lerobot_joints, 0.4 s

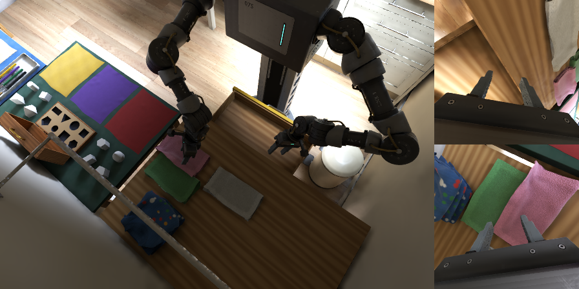R joints 89 -5 -120 74 -68 -19 39, 614 -57 890, 42 -19 -89, -69 -70 -18, 58. L joints 50 61 -98 136 -30 -56 -7, 346 252 840, 41 -23 -88, 62 -64 45, 58. Torso joints 798. Base. Camera 775 355 1949, -25 -28 -93, -61 79 -8
{"right_j1.pos": 89.1, "right_j2.pos": -5.2, "right_j3.pos": -120.4, "right_j4.pos": 74.1, "right_j5.pos": -67.9, "right_j6.pos": -19.4, "right_j7.pos": 39.2, "right_grip.pos": 53, "left_j1.pos": 49.7, "left_j2.pos": 61.1, "left_j3.pos": -97.8, "left_j4.pos": 135.7, "left_j5.pos": -30.2, "left_j6.pos": -55.6, "left_j7.pos": -7.4, "left_grip.pos": 53, "t1.pos": 797.6, "forward.pos": 0.0, "left.pos": 0.0, "turn_left.pos": 0.0}

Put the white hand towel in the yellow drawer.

{"right_j1.pos": 88.2, "right_j2.pos": -7.6, "right_j3.pos": -122.5, "right_j4.pos": 74.3, "right_j5.pos": -61.8, "right_j6.pos": -21.3, "right_j7.pos": 29.2, "right_grip.pos": 53, "left_j1.pos": 58.2, "left_j2.pos": 59.3, "left_j3.pos": -96.3, "left_j4.pos": 128.7, "left_j5.pos": -40.2, "left_j6.pos": -46.8, "left_j7.pos": -13.2, "left_grip.pos": 53, "t1.pos": 798.1, "forward.pos": 0.1, "left.pos": 0.0, "turn_left.pos": 0.0}
